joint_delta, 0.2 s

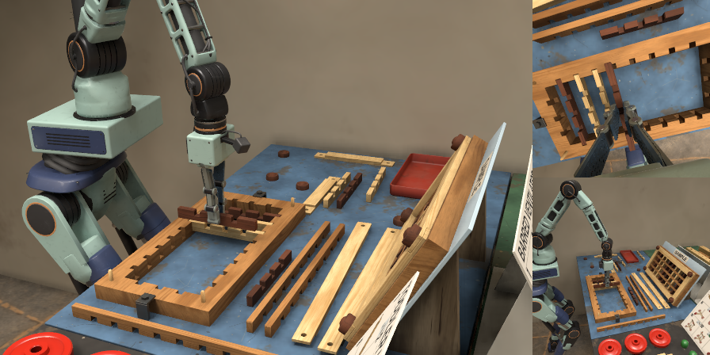R joints 29 31 1 121 -1 28 -20, 388 -189 84, -1 1 -100, -11 -99 0, 11. Torso joints 356. Base. Camera 871 -1296 658, -29 88 -38, 95 30 -3

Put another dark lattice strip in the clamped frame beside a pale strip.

R504517498503500475499489
